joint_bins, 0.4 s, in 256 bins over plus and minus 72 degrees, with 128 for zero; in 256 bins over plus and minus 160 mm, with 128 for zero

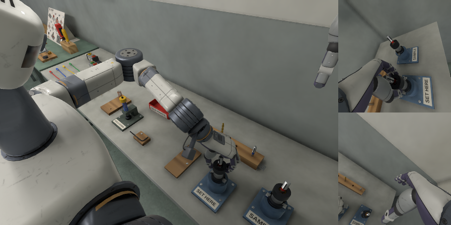R joints 131 58 -86 102 -86 97 -136, 489 -284 485, 0 0 -100, 100 0 0, 96, tips 15 -12 123, 21 106 124, 4 106 125, -13 107 122, -28 104 102. L joints 87 9 -95 112 55 -63 56, 399 -150 132, 0 1 -100, -56 83 0, 35, tips 15 -21 124, 24 -72 126, 6 -72 125, -10 -41 57, -21 -41 52. Torso joints 719. Camera 78 -309 674, 49 57 -66, 70 -71 -8

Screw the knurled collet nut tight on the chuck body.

128 128 128 128 128 128 128 255 128 128 128 128 128 128 128 128 128 128 128 128 128 128 128 128 131 129 111 183 148 30 54 128 128 128 128 128 128 128 128 128 128 126 127 128 127 127 130
